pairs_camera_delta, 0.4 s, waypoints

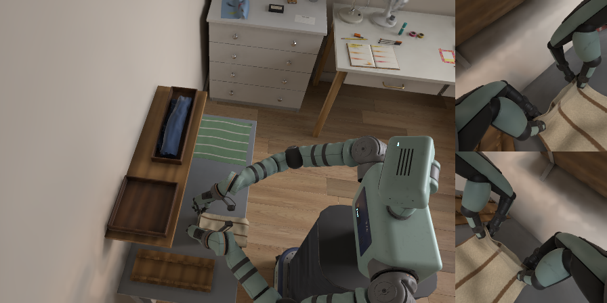R -118 239 1345, -26 70 67, -96 -12 -25, 0, tips 14 27 104, 18 37 104, 5 38 105. L -130 311 1296, -20 30 93, 91 40 7, 0, tips 13 -24 104, 17 -37 104, 4 -36 105. Base. Camera 2111, 4 -55 -83

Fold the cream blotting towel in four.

R: position x=+31 y=-16 z=-24 rotation rx=-0.2 ry=-5.3 rz=+3.6 thumb thumb_x=+0 thumb_y=+15 thumb_z=-6 index index_x=-3 index_y=-9 index_z=-5 middle middle_x=-1 middle_y=-6 middle_z=-3 | L: position x=+31 y=-16 z=-24 rotation rx=+2.0 ry=-5.2 rz=+3.4 thumb thumb_x=+1 thumb_y=-10 thumb_z=-3 index index_x=-1 index_y=+5 index_z=-2 middle middle_x=+0 middle_y=+2 middle_z=-1 | base forward=+0 left=+0 turn_left=+0.0
